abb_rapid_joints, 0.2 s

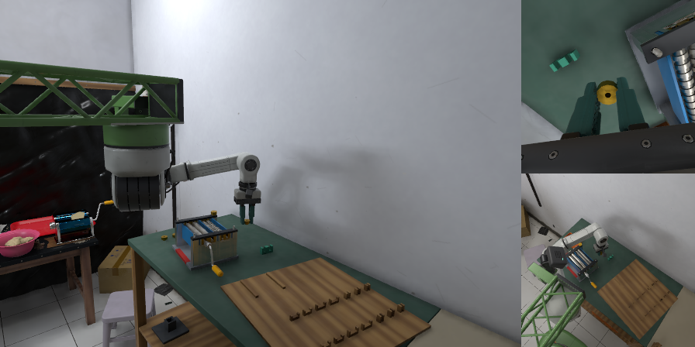R joints -61 79 80 94 -79 -100 -90, 805 116 137, 1 1 -100, -86 50 0, 23. Torso joints 353. Base. Camera -2 -701 569, 72 67 -21, 69 -73 4
MoveAbsJ [-61.5,79.2,80.4,93.8,-79.2,-100.0,-90.2], vmax, fine, tool0;
g_MoveTo 23.2;
Set_torso [353.1];
Set_base [0.0,0.0,0.0];

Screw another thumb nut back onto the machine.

MoveAbsJ [-64.2,81.7,80.9,98.5,-83.0,-100.4,-118.1], vmax, fine, tool0;
g_MoveTo 0.0;
